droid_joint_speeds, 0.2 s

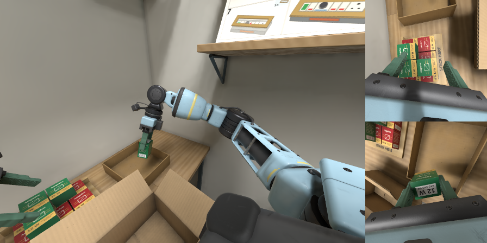R joints 115 51 -70 85 104 -92 0, 570 -278 162, 5 39 -92, 60 -75 -28, 53. L joints 131 29 -96 87 -68 60 -49, 588 37 165, 14 -52 -84, -95 15 -26, 84. Torso joints 385. Base. Camera 183 -69 469, 59 -68 -44, -75 -66 0

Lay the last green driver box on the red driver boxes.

[-0.08, -0.12, 0.13, 0.02, 0.30, 0.08, -0.27, 0.61, -0.26, 0.04, 0.36, -0.26, 0.43, 0.17, -0.95, 0.24, 0.002, 0.000, 0.000, 0.00]
